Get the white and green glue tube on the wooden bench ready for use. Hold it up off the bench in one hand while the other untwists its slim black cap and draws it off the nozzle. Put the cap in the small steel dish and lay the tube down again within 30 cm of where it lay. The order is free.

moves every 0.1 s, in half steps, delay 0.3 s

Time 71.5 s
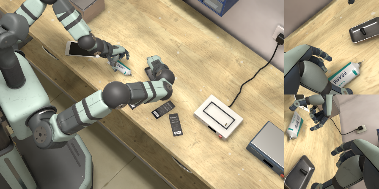C562 R521914499511595528458479588047t513499603i513580604m505537562r492534556e485838428 L486924514521596480437497422048t513502604i512420604m505464563r492466555e418833531

L490478499501500492500
L496492499
L498496499501500498500
hold
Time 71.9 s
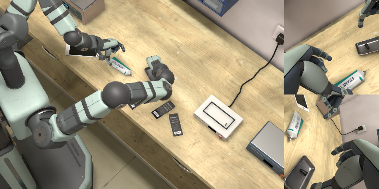C562 R521915499511595528458479588048t513498604i513580604m505537562r492534556e485839428 L482914514533592481437506422048t512502604i512419604m505464563r492466555e411827531

hold
hold
hold
hold
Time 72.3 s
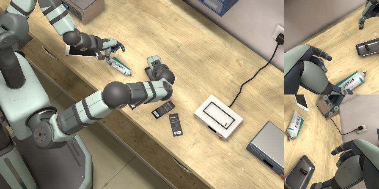C562 R521915499511595528458479588048t513498604i513580604m505537562r492534556e485839428 L482914514534592481437507423048t512502604i512419604m505464563r492466555e411827531

hold
hold
hold
hold
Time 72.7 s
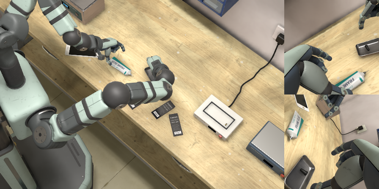C562 R521915499511595528458479588048t513498604i513580604m505537562r492534556e485839428 L482914514534592481437507423048t512502604i513419604m505464563r492466555e411827531

hold
hold
hold
hold
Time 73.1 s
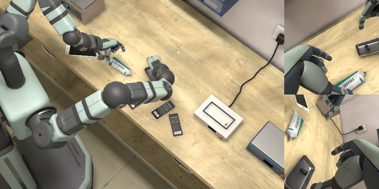C562 R521915499511595528458479588048t513498604i513580604m505537562r492534556e485839428 L482914514534592481437507423048t512502604i512419604m505464563r492466555e411827531

done
